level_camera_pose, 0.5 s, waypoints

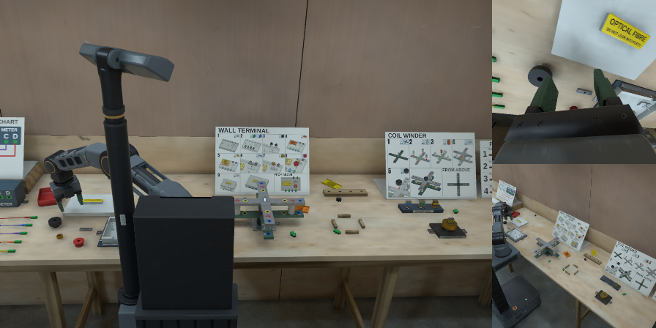R -640 900 1395, 6 99 10, 81 -10 57, 62. Base. Camera 978, 2 45 89, 100 -4 0
R340725599506599510581490557062 B500500500

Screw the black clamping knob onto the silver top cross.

R327727589500600500579500562062
